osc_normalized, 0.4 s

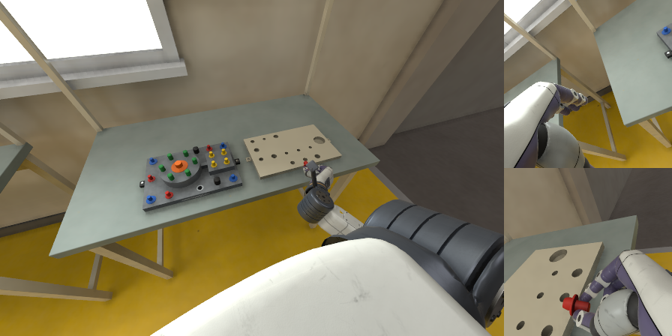R 379 -421 47, 84 -18 -52, -17 -98 6, 2, tips 15 34 125, 16 58 126, 6 44 67, -10 42 59, -22 41 54. L 373 399 325, 0 0 -100, -100 0 0, 96, tips 15 12 123, 21 -106 124, 4 -106 125, -13 -107 122, -28 -104 102. Base. Head -28 50. Camera 117 -36 541, 56 -30 -77, -47 -88 0

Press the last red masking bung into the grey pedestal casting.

[0.309, 0.125, 0.222, -0.308, 0.208, 0.247, 1.00, 0.000, 0.000, 0.000, 0.002, 0.007, 0.000, 0.000, 0.000, 0.008, 0.000, 0.000, 0.000, 0.005, 0.000, 0.008, 0.000, 0.000, 0.000, 0.000, 0.000, 0.000, -1.00, 0.000, 0.000, 0.000, 0.000, 0.000, 0.000, 0.000, 0.000, 0.000, 0.000, 0.000, 0.000, 0.000, 0.000, 0.000, 0.000, 0.000, 0.000, 0.000, 0.000]
